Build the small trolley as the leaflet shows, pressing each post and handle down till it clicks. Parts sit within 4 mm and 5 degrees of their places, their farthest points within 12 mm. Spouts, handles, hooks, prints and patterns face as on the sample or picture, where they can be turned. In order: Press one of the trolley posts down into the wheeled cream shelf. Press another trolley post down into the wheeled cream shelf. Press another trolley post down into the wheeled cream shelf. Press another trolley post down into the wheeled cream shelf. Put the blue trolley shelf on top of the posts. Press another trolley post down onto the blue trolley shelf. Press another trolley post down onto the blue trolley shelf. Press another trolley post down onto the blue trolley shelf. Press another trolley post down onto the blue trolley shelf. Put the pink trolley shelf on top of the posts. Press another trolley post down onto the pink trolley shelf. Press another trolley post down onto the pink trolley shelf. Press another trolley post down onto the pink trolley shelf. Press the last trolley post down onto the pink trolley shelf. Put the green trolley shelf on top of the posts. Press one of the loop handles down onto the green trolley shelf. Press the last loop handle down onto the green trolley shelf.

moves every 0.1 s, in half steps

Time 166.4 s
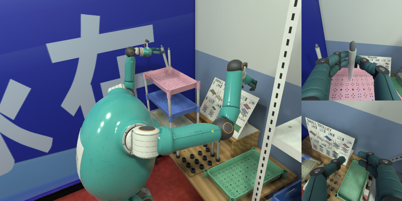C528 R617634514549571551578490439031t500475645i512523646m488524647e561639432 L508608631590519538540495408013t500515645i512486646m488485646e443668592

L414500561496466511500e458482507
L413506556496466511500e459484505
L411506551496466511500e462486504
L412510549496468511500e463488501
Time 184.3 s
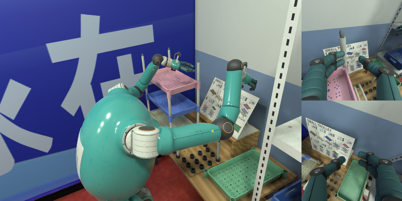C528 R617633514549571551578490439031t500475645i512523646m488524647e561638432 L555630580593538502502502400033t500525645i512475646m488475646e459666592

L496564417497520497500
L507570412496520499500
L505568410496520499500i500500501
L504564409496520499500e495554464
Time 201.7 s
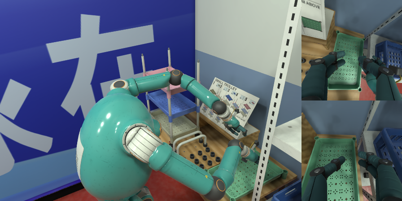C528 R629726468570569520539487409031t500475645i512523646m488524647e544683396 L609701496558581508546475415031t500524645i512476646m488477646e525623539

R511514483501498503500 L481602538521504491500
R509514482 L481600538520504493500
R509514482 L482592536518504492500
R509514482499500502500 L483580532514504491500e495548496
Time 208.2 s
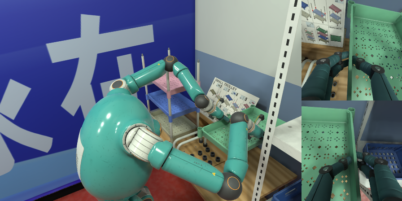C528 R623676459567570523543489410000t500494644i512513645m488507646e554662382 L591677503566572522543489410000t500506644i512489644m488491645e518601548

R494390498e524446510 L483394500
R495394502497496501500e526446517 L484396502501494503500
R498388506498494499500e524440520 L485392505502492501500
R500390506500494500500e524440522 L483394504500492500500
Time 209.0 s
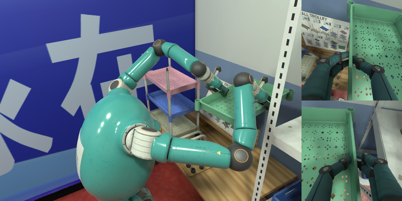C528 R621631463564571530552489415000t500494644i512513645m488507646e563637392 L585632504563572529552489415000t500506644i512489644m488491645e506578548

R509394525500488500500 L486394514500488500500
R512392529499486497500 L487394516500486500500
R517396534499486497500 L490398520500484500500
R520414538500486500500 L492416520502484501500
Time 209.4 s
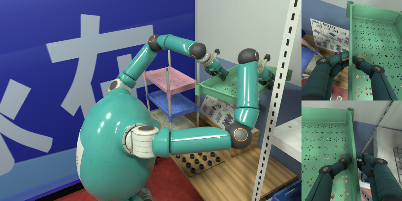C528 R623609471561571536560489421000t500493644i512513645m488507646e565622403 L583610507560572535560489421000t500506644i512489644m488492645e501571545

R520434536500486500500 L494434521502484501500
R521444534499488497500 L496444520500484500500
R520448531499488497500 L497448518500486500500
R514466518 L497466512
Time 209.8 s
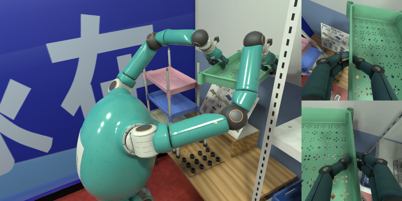C528 R626596479556571543569489428000t500493644i512512645m488507646e563610413 L582598511556572541568489428000t500506644i512489644m488492645e499568541

L498486506500496500500t500466474i500526485m500529482
hold
hold
hold
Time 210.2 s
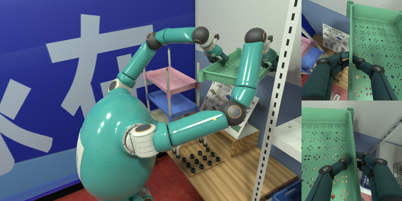C528 R626594480556571543569489429000t500493644i512512645m488507646e563609415 L583596511555572542569489429000t500506644i512489644m488492645e499567540

B500499504
Rt500535474m500466477 B501498512
B501497520
B501496528
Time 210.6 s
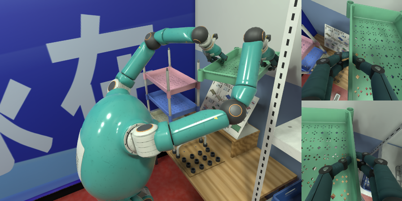C528 R626594485555571545572489431000t500493644i512512645m488507646e565609417 L581596515554572544571489431000t500506644i512489644m488492645e497567541

B502495536
B503493544
B503492552
B503491558
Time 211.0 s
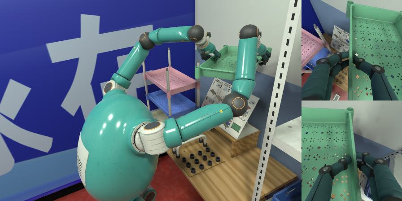C528 R623594505548571552580489441000t500493644i512512645m488507646e571609430 L575596529548572550580489440000t500506644i512489644m488492645e488567544

B503491563
B504490568
R505500498 B505489574
B505489578
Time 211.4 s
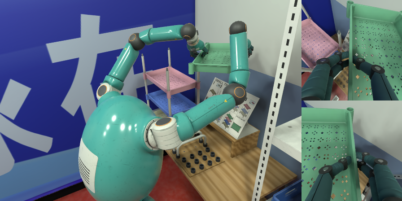C528 R613594535537571560590489458000t500493644i512512645m488507646e577608451 L561596549537572559590489458000t500506644i512489644m488492645e473567547

B505489580
B505488582
B505487583
B504488584
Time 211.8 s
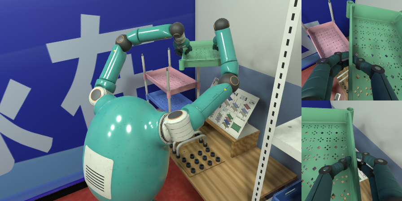C528 R594594569521571567598489481000t500493644i512512645m488507646e579608478 L540596569522572566597489481000t500506644i512489644m488492645e455567546

B504488583
B505488582
B505488580
B505489577
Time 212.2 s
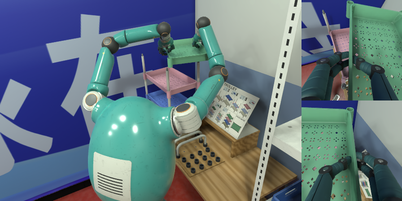C528 R567594596504571571599489505000t500493644i512512645m488507646e574608505 L514596584505572569599489505000t500506644i512489644m488492645e438567540

B504489573
B504490568
B504491563
B503492557
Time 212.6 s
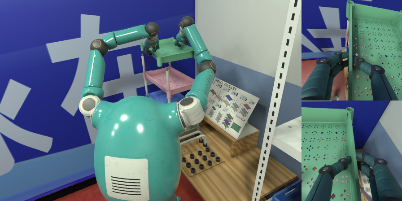C528 R539594613490571570596489526000t500493644i512512645m488507646e565608526 L491596590490572569596489525000t500506644i512489644m488492645e424567532

B502492551
B502493543
L497498497 B502495535
B502496528
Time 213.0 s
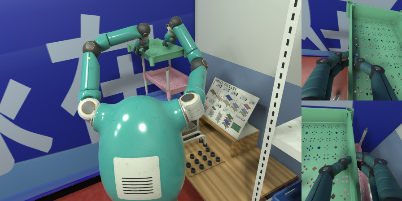C528 R520594621480571568592489538000t500493644i512512645m488507646e557608538 L475596592481572567592489538000t500506644i512489644m488492645e417567526

B501497520
B501498511
Rt500534475m500466476
hold
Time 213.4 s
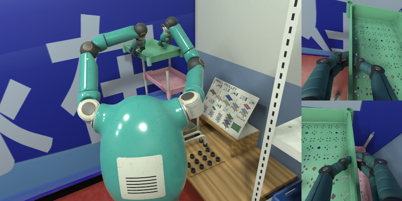C528 R514594623478571567590489542000t500493644i512512645m488507646e555608542 L470596592479572566590489542000t500506644i512489644m488492645e415567524

hold
hold
R520502508 L515502506t500466475
R541506516500502500500 L531504514
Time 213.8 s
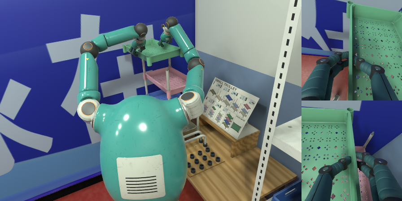C528 R515594624478571567590489542000t500493644i512512645m488506646e555609542 L471596593479572566590489542000t500506644i512489644m488492645e416567524

R560510523 L547508523499502502500
R569510527500504500500 L556508528499504502500
R573510529500506500500 L559508530
R571510528 L559508530500502500500
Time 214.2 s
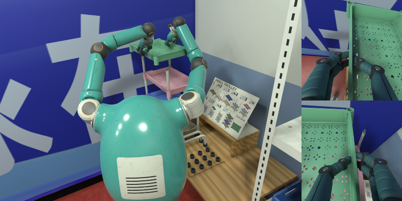C528 R527597629478571567591490541000t500493644i512512645m488506646e559609541 L482598598479572566591490540000t500506644i512489644m488492645e429571526

R571510528502504501500 L557508529500504500500
R568514529500506500500 L556510528
R558522523 L547520523502502501500
R545528518 L534528518
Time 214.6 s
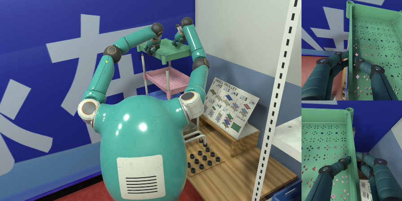C528 R539600634479571567592490539000t500493644i512512645m488506646e562609540 L494601604480572566592490538000t500506644i512489644m488492645e444577527

R528534511 L517532511
R513534505503502499500 L505532504
R506532502 L497532501500500500500
R506530502 L496530500
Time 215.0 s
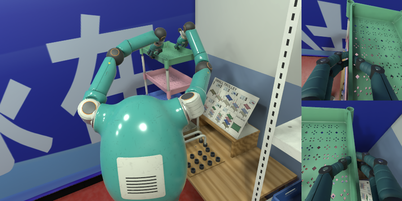C528 R542606635479570568592490538000t500493644i512512645m488506646e565615540 L497608605481572567592490538000t500506644i512489644m488492645e445580528

R506532502 L496528500
R504530501 L496526499
R504514500 L494514498
L494508498
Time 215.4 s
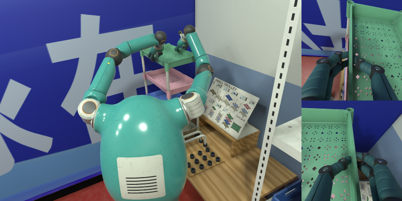C528 R542610635479570569592490538000t500493644i512512645m488506646e567618539 L497612606481572567592489538000t500507644i512489644m488492645e444581529

hold
hold
hold
R506508502t500519490i500486494m500481490 L496502499t500481490i500514494m500516493
R504502501t500499500i500499500m500499500 L496496499t500499500i500501500m500501500
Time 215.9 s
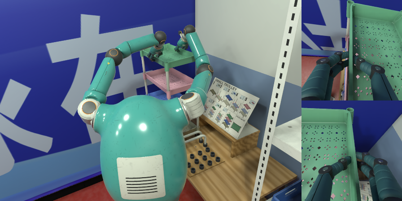C528 R543610635480570569592490538000t500492644i512512645m488507646e567618539 L497612606481572567592489538000t500508645i512489644m488492646e444581529

Rt500499500i500501500m500501500 Lt500501500i500498500m500498500
R502502501t500498500i500503500m500503500 Lt500501499i500497500m500497500
Rt500498500i500504500m500503500 Lt500501499i500496500m500496500
Rt500492500i500508501m500511500 Lt500508499i500491501m500491500
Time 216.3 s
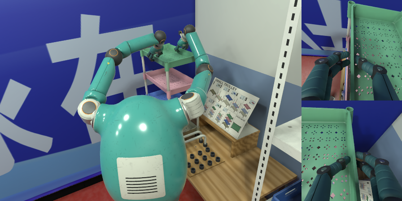C528 R543610635480570568592490538008t500488645i512516645m488510647e567618540 L496611605481572567592490538009t500513645i512486645m488488646e444581529

R500500500t500485500i500512501m500514500 Lt500514499i500488501m500488500
R499496497i500508501 L500498500t500514500i500492502m500490501
R500478494t500493500i500502500m500507500 L502480494t500507500i500497501
R502456490i500499500 L503456488t500501501i500499501m500497501
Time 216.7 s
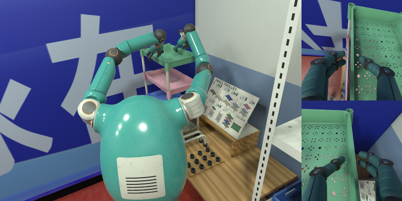C528 R543607634480570568592490538032t500475645i512524646m488523647e567617539 L496608605480572567592490538032t500526645i512477646m488478647e444580529

R498434484500500504500i500499500 L497434481
R486424482502498507500 L484424481502502501500
R458432486505496510500e479462498 L459424484504504500500m500499500
R433450491507496509500e480474503 L436434488504504500500
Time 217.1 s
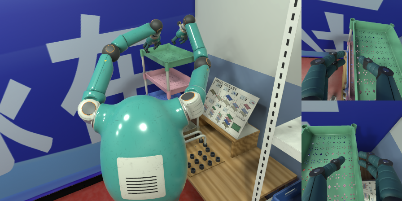C528 R538593631475568569592494539032t500475645i512524646m488524647e563607539 L491592601482571568593489536031t500525646i512476647m488477647e442574525

R428464497e471482504 L437440490503504499500
R437470497504498500500 L454444491501504498500
R452476496503498497500 L475454492
R467482498 L487468495
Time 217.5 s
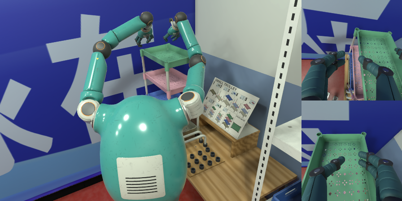C528 R525586630474566571591493540032t500475645i512524646m488524647e557603540 L482581600484570569593488534032t500525646i512476647m488476647e432568523

R483490500501500498500 L494484498
hold
hold
R500500500
hold
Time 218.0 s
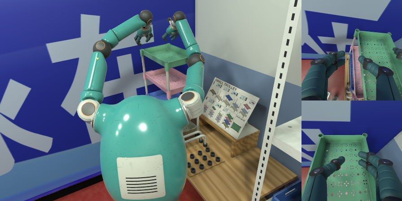C528 R524586630475566571591492540032t500475645i512524646m488524647e555602540 L481580599484570569593488534032t500525646i512476647m488476647e432567522

B500502495
B501506486
B501511475
L497500501 B502515466
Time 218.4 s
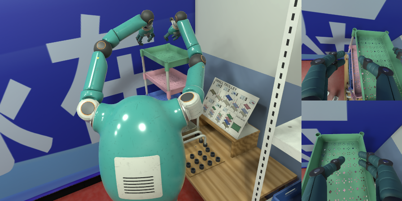C528 R528586629477566572593492537032t500475645i512524646m488524647e556602537 L485580599486570570594488531032t500525646i512476647m488476647e433567524

B502519457
B503523448
B503527440
B504529434
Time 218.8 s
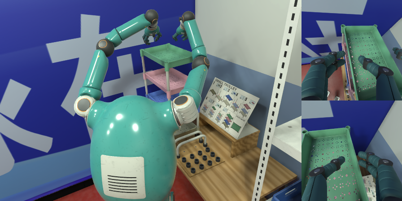C528 R545586620488566575597492522032t500475645i512524646m488524647e558602526 L498580598497570571598488516032t500525646i512476647m488476647e435567531

B505531428
B505533424
B505535421
B505535419
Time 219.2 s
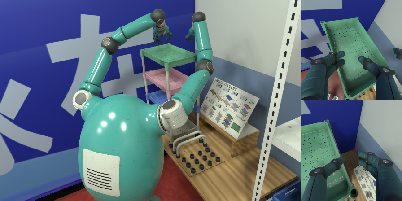C528 R567586604505566575600492500032t500475645i512524646m488524647e559602509 L516580592513570570599488494032t500525646i512476647m488476647e440567541

B506535418
B506535419
B505535421
B505533425
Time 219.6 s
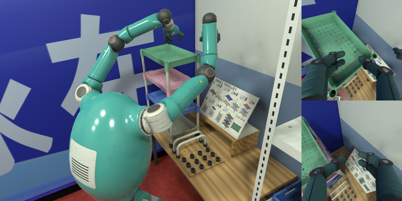C528 R586586581523566572597492476032t500475645i512524646m488524647e556602490 L534580582529570565595488470032t500525646i512476647m488476647e447567550

B505531429
B504528435
R504502501500500500500 B503526441
B503522449
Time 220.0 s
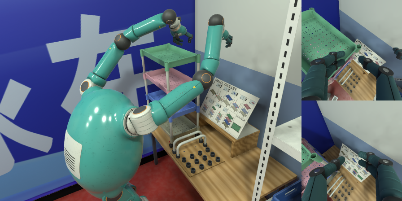C528 R597586559537566566590492458032t500475645i512524646m488524647e550602476 L546580570541570558587488452032t500525646i512476647m488476647e455567556

B502519457
B501515466
B501510476
B501506487
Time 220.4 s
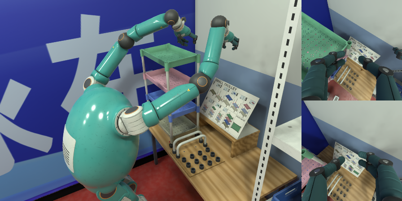C528 R601586546544565562585492448032t500475645i512524646m488524647e545602469 L551580563547570553581488443032t500525646i512476647m488476647e460567559

hold
hold
hold
hold
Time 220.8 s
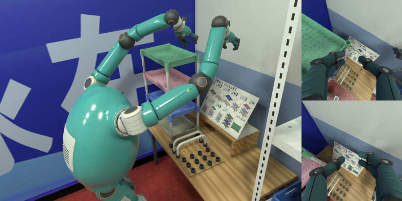C528 R601586545544566561585492448032t500475645i512524646m488524647e545602469 L552580562548570553581488443032t500525646i512476647m488476647e460567559

hold
hold
L502530494503504508500t500501500i500499500m500499500
L504560489508508518500
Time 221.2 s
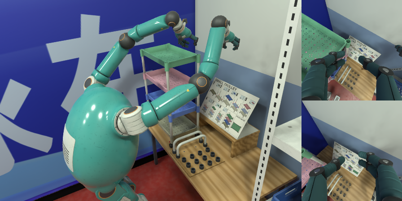C528 R601586545544565561585492448032t500475645i512524646m488524647e545602469 L552584562546571553580492441032t500525646i512476647m488476647e461568560

L508582486510510523500m500499500
L507590483510512523500t500501500
L505600483512514524500
L503606482512514524500
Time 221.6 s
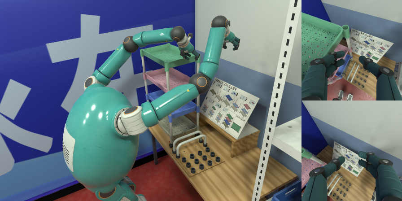C528 R601586545544566561585492448032t500475645i512524646m488524647e545602469 L553604558538574556574511434034t500526646i512475647m488475647e465573561

L504608480511512521500
L504608480509512521500
L501610481508512518500
L500608483507512516500
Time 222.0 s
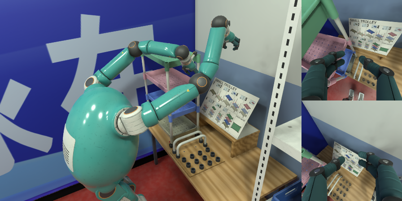C528 R601586545544566561585492448032t500475645i512524646m488524647e545602469 L553628554533575558565526429034t500526646i512475647m488475647e471581562

L498608482507510516500
L498608482507510516500
L498608482506510513500
L498608482504510512500
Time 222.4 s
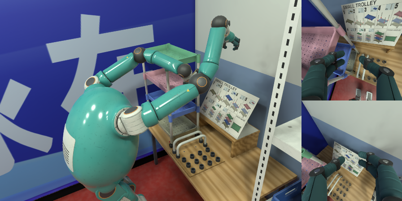C528 R601586545544566561585492448032t500475645i512524646m488524647e545602469 L553651550530575559556536426034t500526646i512475647m488475647e477591561

L497610481505510510500e522544487
L496608483505510510500e523548485
L494608483505510510500
L494610483503510508500
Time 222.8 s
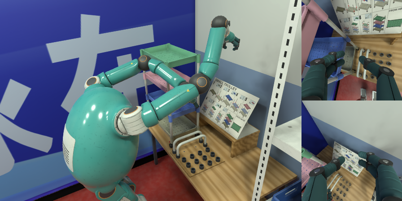C528 R601586545544566561585492448032t500475645i512524646m488524647e545602469 L551675546528576559548543423034t500526646i512475647m488475647e482602558

L494606483503510508500
L492608482503508508500
L490608481503508508500
L488608480502508507500
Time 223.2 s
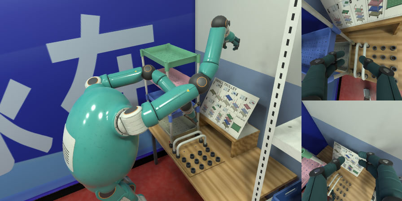C528 R601586545544566561585492448032t500475645i512524646m488524647e545602469 L550698542528576559540547421034t500526646i512475647m488475647e486616554

L485608483500506506500
L483608483500504504500
L481604482501504503500
L481602482499504502500
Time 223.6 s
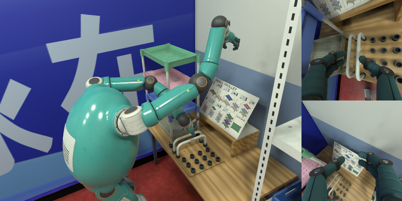C528 R601586545544566561585492448032t500475645i512524646m488524647e545602469 L546721538527576559536549421034t500526646i512475647m488475647e487631549

L482596491
L487584501497500501500
L496560509
L503538514
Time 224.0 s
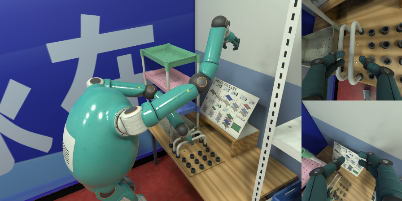C528 R601586545544566561585492448032t500475645i512524646m488524647e545602469 L544737539526577558536548420034t500526646i512475647m488475647e486644545

L505518510
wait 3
L500500500
hold
hold
